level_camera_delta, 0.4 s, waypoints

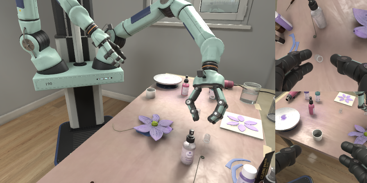R -83 218 877, 69 72 -9, -12 0 -99, 79, tips 0 -52 176, 15 50 178, -15 50 178. L 248 348 553, -19 77 -61, -76 28 59, 36, tips 0 30 176, 15 -28 178, -15 -29 178. Camera 1180, 0 41 91, 100 -1 0

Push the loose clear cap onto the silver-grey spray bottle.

R501500500500500500501t500500500i500500500m500501500 L496501478500491500501t500500500i500500500m500500500
